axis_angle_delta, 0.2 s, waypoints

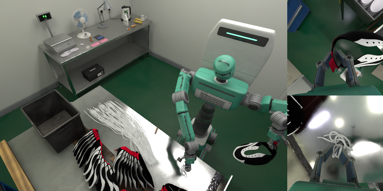R 643 68 32, 29 19 -94, -70 -63 -34, 16. L 347 453 315, 11 29 -95, 76 -65 -11, 9. Base. Camera 1215 63 1284, -58 -39 -72, -56 83 0

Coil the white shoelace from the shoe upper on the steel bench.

right position: -0.6 -0.4 2.1; rotation: 0.35 0.92 0.17 0.2
left position: 0.0 0.0 0.0; rotation: -0.51 -0.35 -0.79 0.2; gripper: 0.0
